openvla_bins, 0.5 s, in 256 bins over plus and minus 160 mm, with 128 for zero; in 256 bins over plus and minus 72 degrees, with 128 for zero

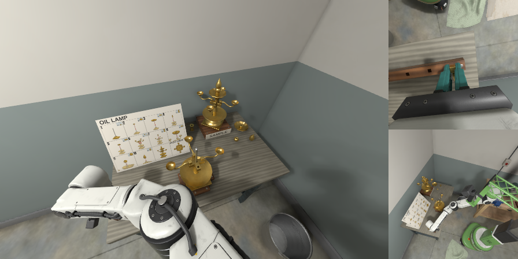R -315 343 544, 7 81 58, -95 24 -22, 13. Base. Head 10 47. Camera 689, 0 -68 -73

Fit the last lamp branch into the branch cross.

136 105 103 128 124 124 0 128 128 128 128 128
